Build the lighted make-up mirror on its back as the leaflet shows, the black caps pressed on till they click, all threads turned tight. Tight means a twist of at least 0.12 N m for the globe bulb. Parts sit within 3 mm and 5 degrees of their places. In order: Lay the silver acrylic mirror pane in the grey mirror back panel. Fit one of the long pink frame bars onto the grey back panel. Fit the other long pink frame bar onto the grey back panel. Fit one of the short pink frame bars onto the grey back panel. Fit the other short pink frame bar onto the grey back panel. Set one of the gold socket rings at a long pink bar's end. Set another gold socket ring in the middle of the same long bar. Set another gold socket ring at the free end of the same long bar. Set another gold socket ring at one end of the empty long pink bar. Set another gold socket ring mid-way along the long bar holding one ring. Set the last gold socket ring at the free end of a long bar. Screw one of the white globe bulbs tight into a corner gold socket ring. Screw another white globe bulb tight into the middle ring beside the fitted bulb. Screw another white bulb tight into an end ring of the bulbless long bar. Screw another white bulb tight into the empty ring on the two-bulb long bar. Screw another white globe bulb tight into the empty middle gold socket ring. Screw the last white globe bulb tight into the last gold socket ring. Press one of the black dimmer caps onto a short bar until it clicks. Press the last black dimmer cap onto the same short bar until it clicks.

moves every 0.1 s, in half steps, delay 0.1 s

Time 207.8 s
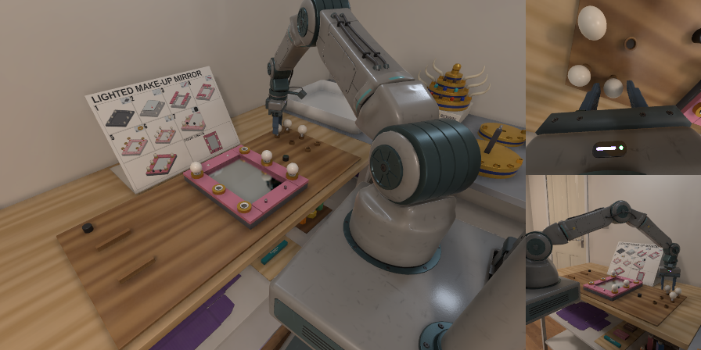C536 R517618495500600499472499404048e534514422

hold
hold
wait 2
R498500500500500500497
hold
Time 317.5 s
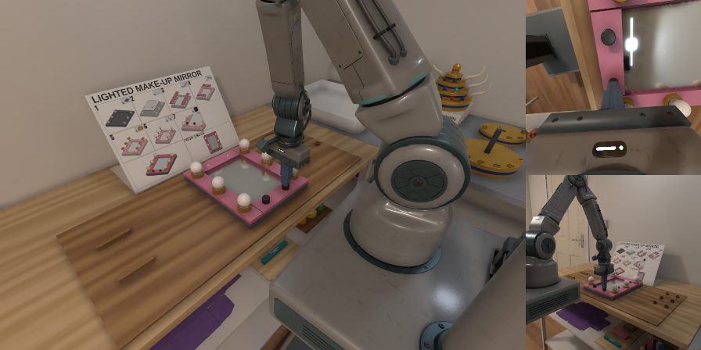C536 R518613405500600500429500570000e508475369

R500524500500500498500
R500526500
R500530500
hold
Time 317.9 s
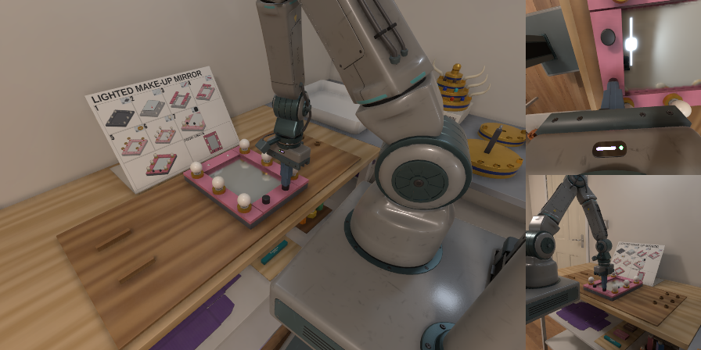C536 R518613405500600500429500570000e508475369

hold
R498502502500500500510
R498502502500500500505
hold
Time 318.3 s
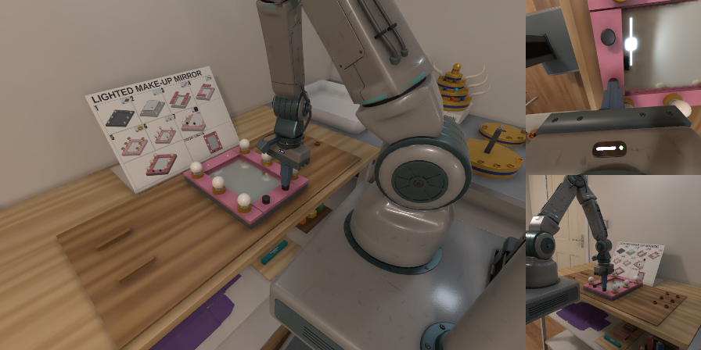C536 R518613405500600500429499570007e509475369

hold
hold
R500500500
R500498500
R500494500
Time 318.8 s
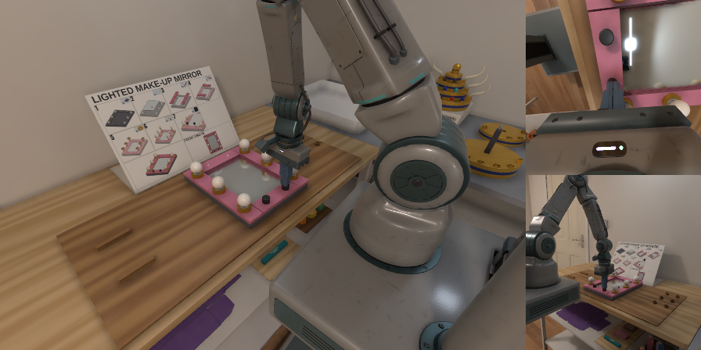C536 R518613405500600500429500570000e508475369

R502476498
R503460495
R503468495
hold
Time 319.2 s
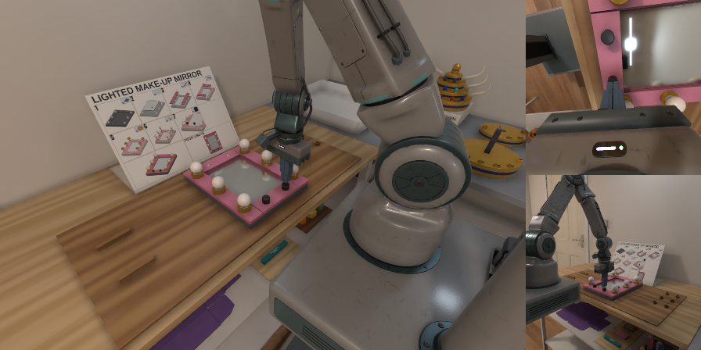C536 R518609405500600500429500570000e510472365

hold
hold
hold
R500466500
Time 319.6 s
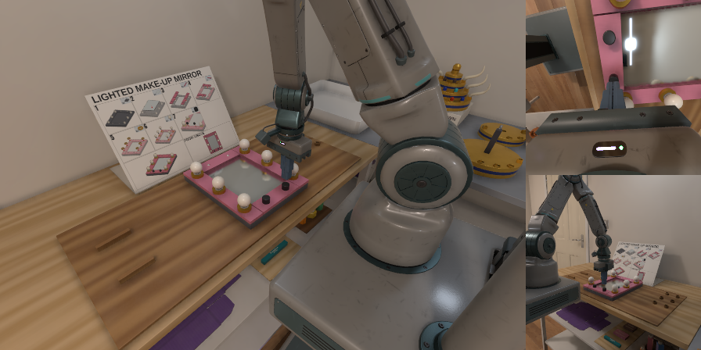C536 R518607405500600500429500570000e510471363

R500434500
R503420497
R509428496498500500532
R511434495
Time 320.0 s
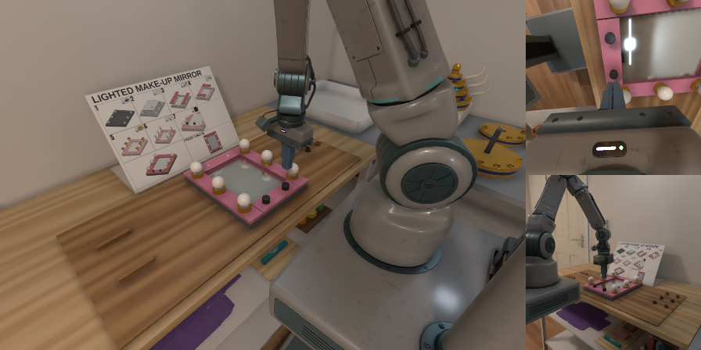C536 R518595405500600501429499570001e518464352

R513436493500500500540e547472453
R513438493500500500536e552474456
R513442493500500498540e559474462
R511452495500500498540e557480473
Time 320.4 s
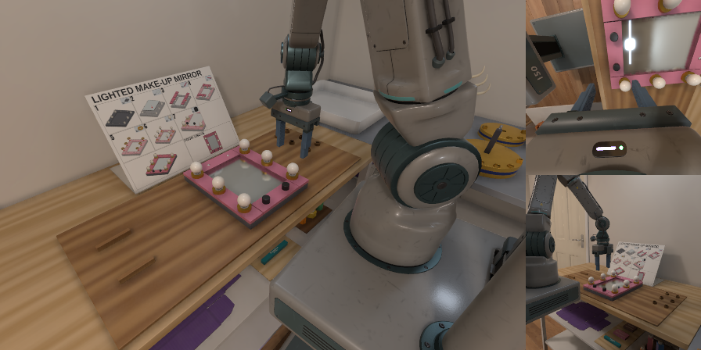C536 R521584403499600500429499570068e526459345

R507466496500500500515e543486482
R502484500e521494493
hold
R500500500
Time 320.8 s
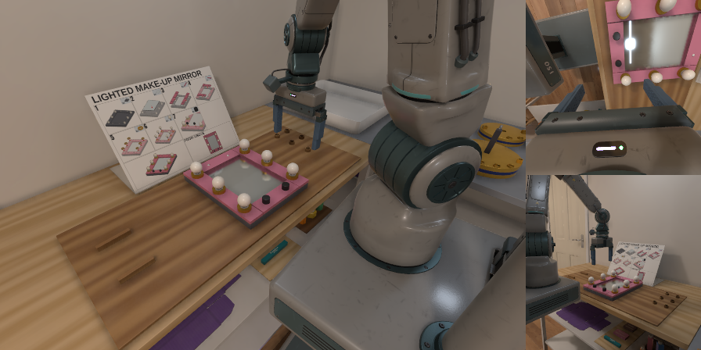C536 R522576403500600500429500571110e535456341

hold
hold
hold
hold
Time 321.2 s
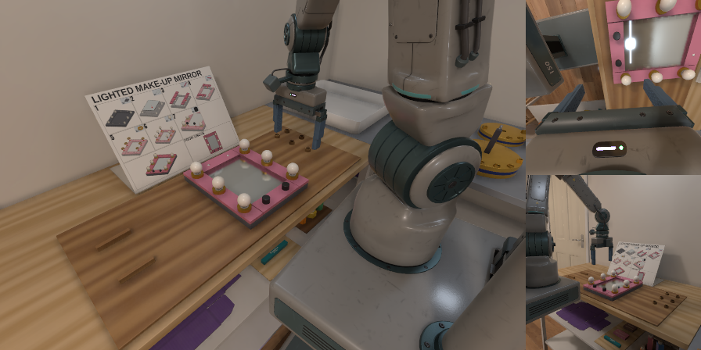C536 R522576403500600500429500571110e535456341

hold
hold
hold
hold
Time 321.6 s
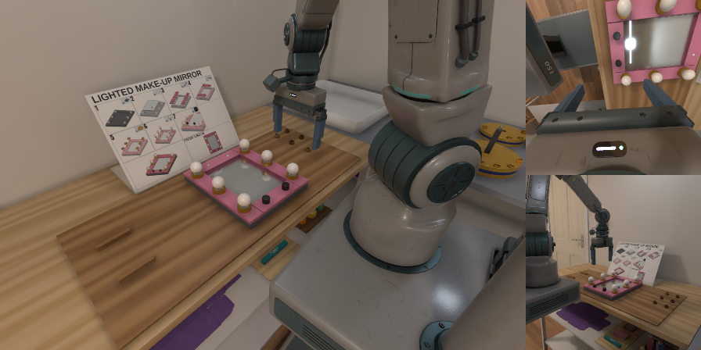C536 R522576403500600500429500571110e535456341

hold
hold
hold
hold
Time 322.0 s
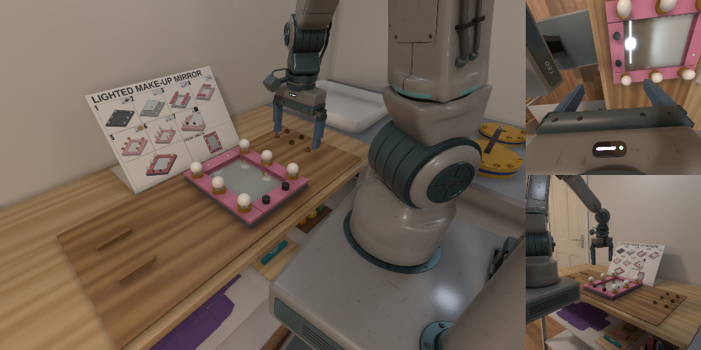C536 R522576403500600500429500571110e535456341

done
